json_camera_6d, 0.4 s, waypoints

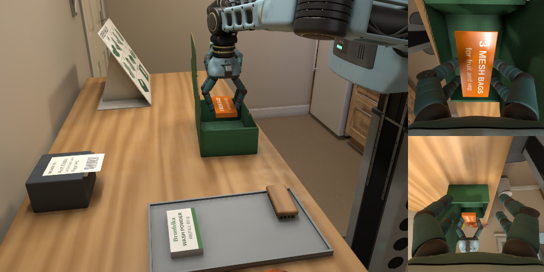R 66 -215 1124, 6 99 -15, 100 -5 7, 78, tips 19 -47 131, 19 47 132, -19 47 132, -19 -47 131. L 54 -90 941, 2 90 44, -100 5 -7, 52, tips 19 34 130, 19 -34 131, -19 -35 131, -19 34 131. Base. Camera 1322, -2 -90 -44
{"right": {"position": [0.066, -0.215, 1.124], "rotation": [-0.057, 0.150, 0.987, 0.996, -0.053, 0.065], "gripper": 0.078, "thumb": [0.019, -0.047, 0.131], "index": [0.019, 0.047, 0.132], "middle": [-0.019, 0.047, 0.132], "ring": [-0.019, -0.047, 0.131]}, "left": {"position": [0.054, -0.090, 0.941], "rotation": [0.083, 0.436, -0.896, -0.996, 0.051, -0.068], "gripper": 0.052, "thumb": [0.019, 0.034, 0.130], "index": [0.019, -0.034, 0.131], "middle": [-0.019, -0.035, 0.131], "ring": [-0.019, 0.034, 0.131]}, "base": [0.000, 0.000, 0.000]}

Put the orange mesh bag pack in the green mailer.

{"right": {"position": [0.066, -0.215, 1.124], "rotation": [-0.057, 0.149, 0.987, 0.996, -0.053, 0.065], "gripper": 0.078, "thumb": [0.019, -0.047, 0.131], "index": [0.019, 0.048, 0.132], "middle": [-0.019, 0.047, 0.132], "ring": [-0.019, -0.047, 0.131]}, "left": {"position": [0.056, -0.041, 0.965], "rotation": [0.083, 0.435, -0.897, -0.996, 0.051, -0.068], "gripper": 0.037, "thumb": [0.019, 0.026, 0.130], "index": [0.019, -0.020, 0.128], "middle": [-0.019, -0.021, 0.129], "ring": [-0.019, 0.021, 0.129]}, "base": [0.000, 0.000, 0.000]}
